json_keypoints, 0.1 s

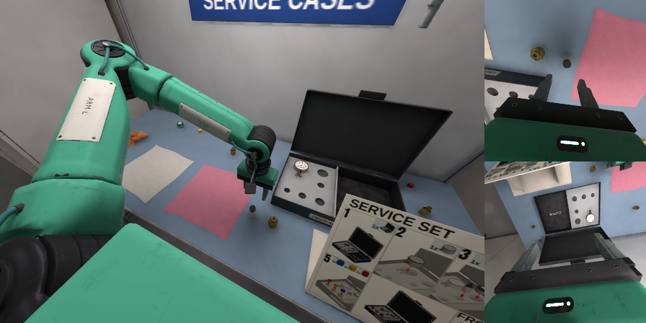R 615 -153 555, 0 0 -100, 0 100 0, 110. L 439 136 120, 2 0 -100, -1 100 0, 51. Base. Head 26 43. Camera 130 37 568, 66 32 -69, 43 -90 0
{"right": {"points": [615.0, -153.1, 675.2, 614.8, -218.2, 555.2, 614.8, -88.2, 555.1]}, "left": {"points": [436.6, 136.5, 240.2, 438.4, 171.6, 120.1, 439.0, 100.6, 120.4]}, "base": [0.0, 0.0, 0.000], "head": [0.449, 0.751]}

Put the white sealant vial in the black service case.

{"right": {"points": [615.2, -153.1, 675.0, 615.1, -218.1, 555.0, 615.1, -88.1, 554.9]}, "left": {"points": [424.1, 141.0, 236.5, 425.2, 176.2, 116.4, 425.8, 105.3, 116.5]}, "head": [0.449, 0.753]}
